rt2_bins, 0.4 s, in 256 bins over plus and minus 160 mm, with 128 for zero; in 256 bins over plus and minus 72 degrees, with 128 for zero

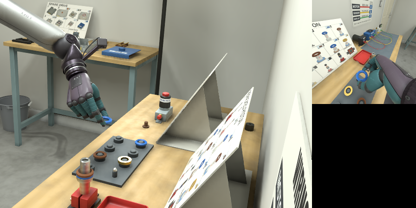R 482 -230 166, 38 -40 -83, -72 -70 1, 22, tips 15 20 124, 15 68 126, 6 44 63, -10 42 56, -22 41 51. Base. Camera -58 -939 536, 68 65 -34, 71 -70 8

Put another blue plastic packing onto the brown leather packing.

0 69 84 129 128 128 110 238 128 128 128 128 128 128 128 128 128 128 128 128 128 128 128 128 128 128
